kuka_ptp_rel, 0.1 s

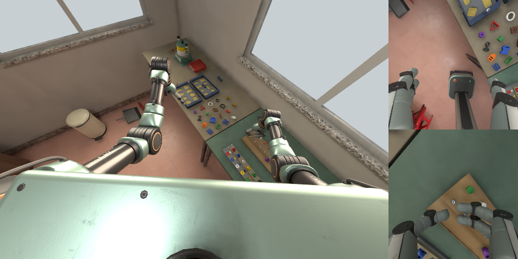R joints 23 15 52 14 -76 83, 518 -379 48, 0 0 -100, -5 -100 0, 12, tips 0 -15 129, 12 14 131, -12 13 130. L joints 38 -9 70 -8 -108 93, 599 165 261, 0 0 -100, 0 -100 0, 126, tips 0 75 145, 12 -74 147, -12 -74 147. Torso joints 890. Base. Camera 119 2 852, 47 2 -88, 5 -100 0

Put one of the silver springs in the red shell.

R: PTP_REL {A1 0.57, A2 -0.13, A3 -1.72, A4 -0.12, A5 1.11, A6 -0.33}
L: PTP_REL {A1 0.04, A2 0.01, A3 -0.08, A4 0.01, A5 0.03, A6 0.01}
